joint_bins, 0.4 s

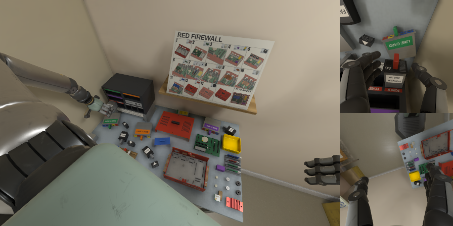R joints 153 53 -126 131 -81 37 70, 383 -271 1329, 0 0 -100, 0 100 0, 126, tips 0 -75 145, 23 74 147, 0 74 147, -23 74 147. L joints -2 106 -56 87 -15 14 21, 328 727 1008, 28 7 -96, -29 96 -2, 70, tips 0 44 145, 23 -43 147, 0 -44 147, -23 -44 147. Torso joints 930. Base. Camera 117 45 1653, 53 36 -76, 56 -83 0

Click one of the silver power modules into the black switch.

128 128 128 128 128 128 128 255 128 128 128 128 128 128 128 128 128 128 128 128 140 139 72 164 205 98 116 142 128 128 128 128 128 128 128 128 128 128 128 128 128 128 128 128
